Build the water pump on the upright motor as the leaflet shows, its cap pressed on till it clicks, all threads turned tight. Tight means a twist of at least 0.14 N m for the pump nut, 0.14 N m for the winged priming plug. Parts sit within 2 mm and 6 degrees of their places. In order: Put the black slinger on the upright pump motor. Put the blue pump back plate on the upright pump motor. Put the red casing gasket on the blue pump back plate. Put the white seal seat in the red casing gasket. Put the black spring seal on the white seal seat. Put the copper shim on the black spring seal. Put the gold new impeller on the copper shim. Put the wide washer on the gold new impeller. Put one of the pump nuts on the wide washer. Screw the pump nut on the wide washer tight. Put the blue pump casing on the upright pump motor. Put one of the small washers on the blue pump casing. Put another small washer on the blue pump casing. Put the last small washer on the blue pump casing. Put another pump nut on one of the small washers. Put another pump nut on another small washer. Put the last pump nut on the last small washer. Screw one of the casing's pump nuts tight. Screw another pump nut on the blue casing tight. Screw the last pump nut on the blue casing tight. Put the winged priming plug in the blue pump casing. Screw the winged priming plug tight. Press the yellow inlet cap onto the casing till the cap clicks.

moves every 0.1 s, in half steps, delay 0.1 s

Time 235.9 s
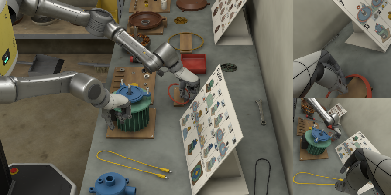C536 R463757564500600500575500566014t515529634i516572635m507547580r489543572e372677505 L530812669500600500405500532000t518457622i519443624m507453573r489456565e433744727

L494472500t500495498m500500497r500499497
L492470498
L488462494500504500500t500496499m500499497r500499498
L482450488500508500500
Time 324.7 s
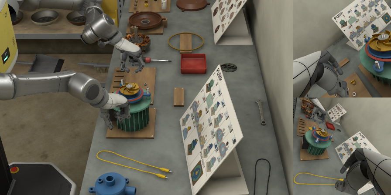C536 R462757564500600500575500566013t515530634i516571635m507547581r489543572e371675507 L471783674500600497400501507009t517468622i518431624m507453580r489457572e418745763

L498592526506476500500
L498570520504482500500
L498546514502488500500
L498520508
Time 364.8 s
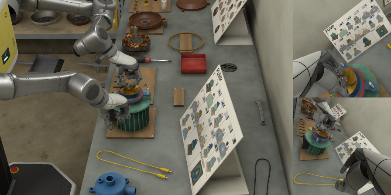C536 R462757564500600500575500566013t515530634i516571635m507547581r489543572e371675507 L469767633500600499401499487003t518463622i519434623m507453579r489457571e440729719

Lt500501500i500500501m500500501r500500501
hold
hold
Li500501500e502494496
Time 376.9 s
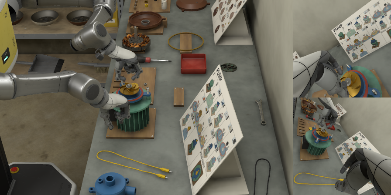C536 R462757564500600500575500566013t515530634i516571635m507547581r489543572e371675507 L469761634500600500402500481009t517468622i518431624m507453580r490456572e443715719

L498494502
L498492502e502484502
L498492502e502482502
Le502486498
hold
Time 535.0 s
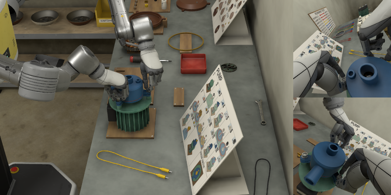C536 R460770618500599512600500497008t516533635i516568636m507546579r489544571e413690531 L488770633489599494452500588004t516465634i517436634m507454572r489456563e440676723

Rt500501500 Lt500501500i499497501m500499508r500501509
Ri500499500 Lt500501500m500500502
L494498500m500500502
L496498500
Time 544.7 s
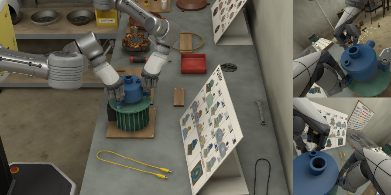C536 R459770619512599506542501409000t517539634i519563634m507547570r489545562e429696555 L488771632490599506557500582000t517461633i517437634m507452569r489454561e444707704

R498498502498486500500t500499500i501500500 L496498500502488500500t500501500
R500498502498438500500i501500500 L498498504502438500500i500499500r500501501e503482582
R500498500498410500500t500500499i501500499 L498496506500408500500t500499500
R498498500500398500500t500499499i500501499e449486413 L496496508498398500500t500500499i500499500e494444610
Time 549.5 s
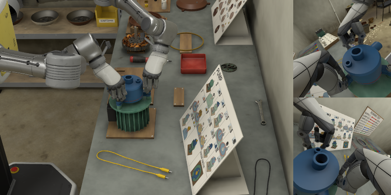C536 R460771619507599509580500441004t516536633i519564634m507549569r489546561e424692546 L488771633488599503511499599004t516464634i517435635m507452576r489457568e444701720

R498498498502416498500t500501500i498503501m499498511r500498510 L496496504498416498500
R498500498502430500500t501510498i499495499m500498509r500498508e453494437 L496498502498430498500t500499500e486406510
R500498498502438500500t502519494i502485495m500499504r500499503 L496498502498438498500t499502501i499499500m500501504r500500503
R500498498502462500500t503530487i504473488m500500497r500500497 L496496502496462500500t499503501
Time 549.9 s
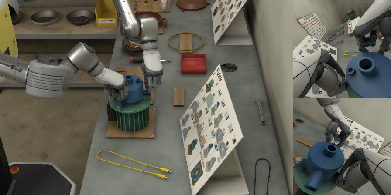C536 R460771619501599511600500490001t517538633i518563634m507547577r489544569e415691533 L488771633489599496458499591004t516465633i517435635m507453577r489457569e441680724

R500496498502490498500t504534483i506470484 L496496502498490500500t501489497i502511496m500500501r500500501
R500498504502524500500t503532485i504470485m500500497r500501497 L500500502500524498500t503474490i505526489m500500497r500499497
R500498506502550500500t503530486i503471485m500500497r500501497e533504539 L500500502500550498500t499502501i499496501m500500501r500500501
R498498504500564500500t503529487i504474488m500500497r500501497 L498500502500564500500t500489497i501508498m499500500r500500501
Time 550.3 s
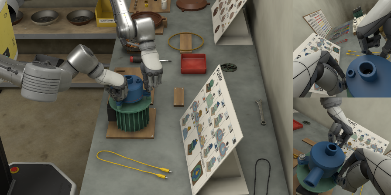C536 R459771618503599512596500473000t517539633i519562634m507547572r489545564e416691535 L488770632489599497475500597002t516463634i517437634m507453579r489457570e442687726

R498498504500578500500t503527488i503478490m500500497r500501497 L498498502500578502500t502475490i504521490m500500498r500500498
R498498504500592500500t502524490i502480491m500500497e555514583 L498498498500592502500t503468485i506530484e513586426
R498498504498600500500t502522491i502483492m500501497r500501498 L496500496500602502500t503473488i505527486m500500497
R496498504496600500500t502518493i503486494e547514587 L496498496500602500500t502477491i503524489m500500497r500500498
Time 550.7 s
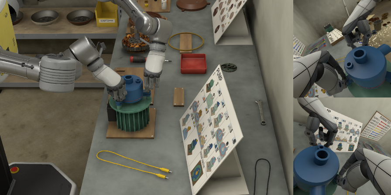C536 R459771618510599509560501420000t517539633i517562634m507548569r489546561e426694549 L488771632490599504540500592000t517461633i518438634m507453576r489456567e444704714

R496498504498568502500t501508498i501494498m500500501r500501500 L494498498500570502500t501490497i502510497m500500499r500500499
R498498504498524502500t500499500i500499500r500499501 L494498500502524502500t500500499i501499501m500500502r500500501
R500498502498472500500i499500500r500499501 L496498502502470500500i501499500m500500502e503490534
R500498500498428500500t500499500 L498498504502426498500t500500499i500499500
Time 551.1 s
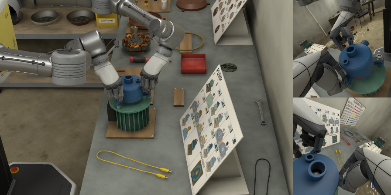C536 R460771619511599507550501413003t516537634i517563634m507547570r489546561e429695555 L488771632490599506550500587002t516463633i519437635m507453576r489456567e444706706

R498498500498404500500i500501500e459488421 L496498506500404500500i500499500
R496498498500398498500i500499500 L496496506498400500500t499503502i498497501m500500502r500500504e492442598
R498498498502410498500t500501499i500499499 L496496504498410498500t499502501i498500500m500500503
R498498496502426500500t500502499i500498499e451492433 L496496502498426498500t500497499i500505498m500500501r500500501
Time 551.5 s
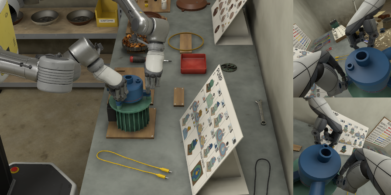C536 R460771619504599511593500464004t516536634i517564634m507547570r489545561e420692539 L488771633488599500485499599006t516465634i517433636m507453578r489456571e443693725

R500498498502434500500 L496498500496434498500t500501500i499500500m500500502r500500501e486400488
R500498500502452500500t501512497i501491498m500500509r500498509 L496498502496452498500t500498501i499499501
Rt503526490i504478491m500500506r500499506 Lt500489497i501510497m499500500r500500499
R498498500502510500500t504537482i506468483m500501501r500500501 L498498502500510500500t503473490i505526489m500500497r500500497
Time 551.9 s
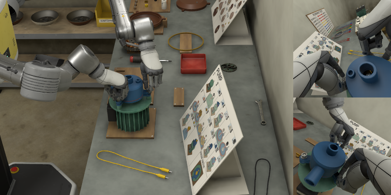C536 R460771618500599512600500495000t517539633i517562634m507547576r489544568e414691532 L488771632490599495454500589001t516462634i517438635m507453579r489456570e440677723

R498498502502540500500t503532485i506471485m500500497 L500500502500540500500t504468485i506531484
R498498504500560500500t502524490i504477490m500500497e539510545 L500498502500560500500t503472488i505525488m500500497r500500497
R498498504500572500500t501517494i502486494m500500497r500501497e549504567 L498498502500574500500t502480493i503517493m500500497r500500497
R496498504498586500500t501517494i502486495m500500497 L498498498500588500500t501483494i502516494m500500497r500500497
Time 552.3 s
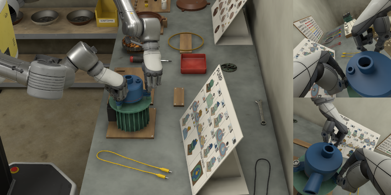C536 R460771618505599512591501459000t517539633i518562634m507547572r489545564e420692539 L488771632489599499489499599000t517461633i517438634m507453576r489456567e443695725

R496498504498598500500t501518493m500500497r500501497e558512593 L498498498500598502500t501484495i502514495m500500497r500500497
R496500504498602500500t502519493i503485494m500500497r500501498 L498498498500602502500t501486495i502512495m500500497r500499497
R496498504498584500500t501510497i502491497m500500499r500500499 L496498498500584502500t500493498i501507498m500500499r500500499
Rt500501500i500499499m500500501r500500501 L496498498500544502500t499500500i500502500m500500501r500500502
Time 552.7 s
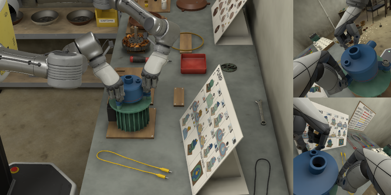C536 R459771618511599507546501411000t517539633i519562634m507548569r489546561e429696555 L488771632490599506553500585000t517461634i517437635m507453573r489456563e444707704

R500498502498492500500t500499500i499500500m500500502 L496498500502494500500t500501500i500501500m500500502e500496496
R500498502498444500500t500499500i499500500e481486464 L498498502502444498500t500501500i500500499e503480572
R500498500498412500500t500499500i500501500 L498496506500412500500i500499499
R498498500500398500500 L496496508498398500500t500501500e494448612
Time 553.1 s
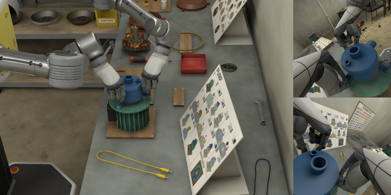C536 R460771619509599509571500429004t516536634i517564635m507547571r489546562e426694549 L488771632489599504526499597003t516464634i517436635m507452575r489456566e444703715

R498498498500404500500t500501499i500499499 L496496506498404500500e489432580
R498498496502420498500 L496496504498420498500
R498498498502432498500t500499500i499503501m499499510r500498509e453492441 L496498502498432498500e488408504
R500498498502442500500t500502500i499501501m499499509 L496498502496442498500
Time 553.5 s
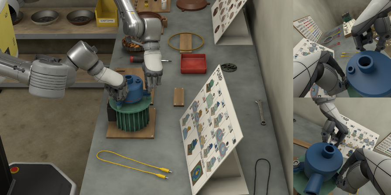C536 R460771619502599511599500487005t516535633i517566635m507546576r489544567e416692534 L488771633489599496461499592004t516465634i517436634m507452575r489456566e442685726

R500498500502464500500t501509498i501494498m500500505r500499505 L496496502496466498500
Rt501516495i502486495m500500497r500500497
Rt499497501i499503501m500501501r500500501
L498500504500500500500i500501500
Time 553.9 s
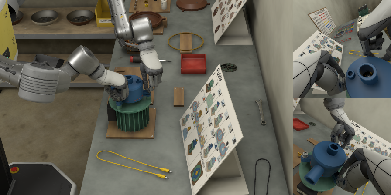C536 R460771618500599512600500498003t516536634i517564634m507547578r489544569e413691531 L488771633490599494452500588004t516465634i517436634m507452575r489456566e440676722

R498498502t499495501i499506502 L496498504
Ri500502501r500500501
Rt500499500
Rt500501500i500499500
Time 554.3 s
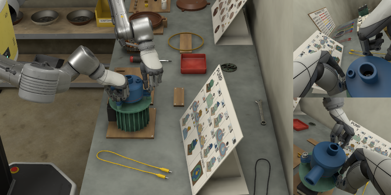C536 R460771618500599513600500498008t516533634i517568636m507547580r489544571e413691531 L488771633490599494452500588004t516465634i517436635m507452575r489456566e440676723

L496498502500502500500
R498498502500502500500i500498499 L496498500500504500500i499497501m500500503r500501502
R496498502500504500500t500504500i500496500 Lm500500506r500501506
Rt500505499i500494499 Lt501491498i501506498m500500504r500500504
R498498500t501514496i502486496m500500498r500500498 L496498502t502480493i503519493m500500499r500499500
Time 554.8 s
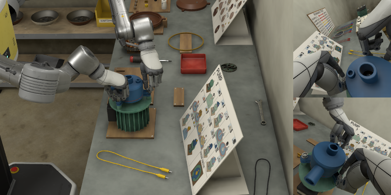C536 R460771618501599513600500496003t516536634i517564636m507547580r489544571e413691531 L488771633489599494454500589003t516464634i517435635m507453579r489457570e440677723

Rt500501500i500498500m500500501r500499500 Lt500502501i500500501m500500501r500500501
Ri500499500m500500501 Lt500494499i501505499m499500500r500500501
Rt500504499i501495499m500499500r501500500 Lt501484494i502515494m500500498r500500498
Rt501509497i502491497m500500496r500500497 Lt502482493i503517493
Rt500506498i501494498 Lt500491497i501508497m500500497r500500497
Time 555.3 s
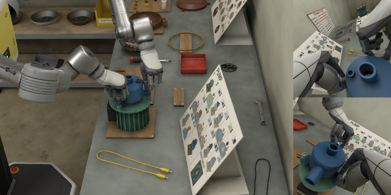C536 R460771618501599513600500496002t516537634i517563636m507547580r489543571e413691531 L488771633489599494454500589000t517461634i517438635m507453578r489456569e440677723

R496498502500516500500t500505499m500500496r500500497 L498500500502516500500t501488496i502511496m500500497r500500497
R496498502500542500500t500504499i500496499m500500497r500501497 L498500500502542500500t501484495i502514495m500500497r500500497
R496500504498560500500e543506549 L498498500500560500500t501483494m500500497r500500497
R496500504498574500500t500503499i500496499r500501499 L498498500498574500500t502482493i503515494m500500497r500499497
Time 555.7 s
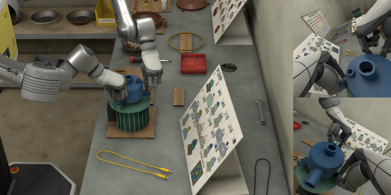C536 R460771618503599513597500477002t516537634i517563636m507547575r489544566e417692536 L488771633489599498471499596000t517461634i517438634m507452574r489456565e442691726

R496498504498588500500t500502499i500497499e557508583 L498498498498588502500t502483494m500500497r500499497e513592436
R496500504498598502500t500502500m500500501r500500501 L498498498500600502500t501484495i502514495m500500497
R496498504498602502500i500498500m500500502r500500502e549514589 L496498496500604500500t501485495m500500497r500499498
R494498504498580500500t500501500i500499500m500500501r500500501 L494500498500580502500t501492498i501507498m500500499r500499500
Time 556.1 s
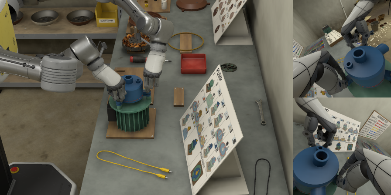C536 R460771618510599508556501417003t516536635i517563636m507547575r489544567e428695552 L488771632490599505544500590000t517461634i517437635m507452570r489455562e444706709

R494498504496538500500i500500499m500500499r500500499 L494498498502538502500t500500499i501500500m500500502r500500501
R496498502496486502500t500500499i500500499 L496498500502488500500m500500502e500492502
R498498500498438500500t500499500i500501500 L498498504502438500500t500500499i500499500
R498498500500408500500t500498500 L498498506500408500500i500499500
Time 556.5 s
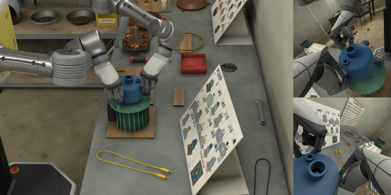C536 R460771619510599506552500415004t516536634i517564635m507548574r489544566e428695553 L488771632490599506548500588003t516463633i518436635m507452571r489455562e444705710

R498500500500398500500i500501500e449490411 L496498506498398498500t500501500i500499500e496450610
R500498498500406500500i500501500 L496496504498406498500t500499500i500501499
R500498498502420498500e449488429 L496496504498420500500e489416536
R500498498504432498500i500501500 L496498502496432498500
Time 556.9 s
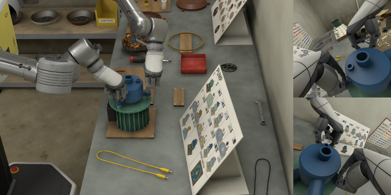C536 R460771618503599511596500472006t516534634i517566636m507547574r489544566e418692537 L488771633488599499476498597004t516464633i518435635m507452571r489455562e442690726

R500496498502444500500t500503500i500498500m500500506r500499506 L496498502496446498500t500493498i500506498m500501508r500501508e486402472
R498498498502470500500t500503499i500496499r500499505 L494496502498472500500t502479492i503520492m500501505r500501506
R498498500502500500500t500501500i500498500r500500504 L498496502500500498500t504466484i506531484m500500501r500500501
R498498504502532500500i500498500 L500498502500532498500t504466483i506532483m500500497
